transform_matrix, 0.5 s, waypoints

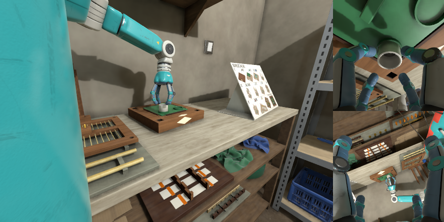R 368 -203 295, -15 62 -77, -39 68 62, 126, tips 0 -73 123, 72 0 123, 0 72 123, -72 0 123. L 442 547 94, -13 -13 -98, 99 -4 -12, 53, tips 0 33 123, 34 0 123, 0 -33 123, -33 0 123. Base. Head 55 16. Camera 131 77 215, 55 79 -28, 82 -57 0
right matrix: -0.907 -0.393 -0.152 0.368 -0.397 0.677 0.620 -0.203 -0.141 0.623 -0.770 0.295; gripper: 0.126; thumb: 0.000 -0.073 0.123; index: 0.072 0.000 0.123; middle: 0.000 0.072 0.123; ring: -0.072 0.000 0.123
left matrix: 0.024 0.992 -0.128 0.442 0.991 -0.040 -0.127 0.547 -0.131 -0.123 -0.984 0.094; gripper: 0.053; thumb: 0.000 0.033 0.123; index: 0.034 0.000 0.123; middle: 0.000 -0.033 0.123; ring: -0.033 0.000 0.123
base: 0.000 0.000 0.000
head: 0.960 0.281

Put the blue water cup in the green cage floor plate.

right matrix: -0.906 -0.396 -0.147 0.368 -0.397 0.680 0.616 -0.203 -0.144 0.617 -0.773 0.295
left matrix: 0.300 0.950 -0.089 0.360 0.949 -0.307 -0.074 0.589 -0.097 -0.062 -0.993 0.109; index: 0.034 0.000 0.122; ring: -0.034 0.000 0.123
base: 0.001 0.000 0.000
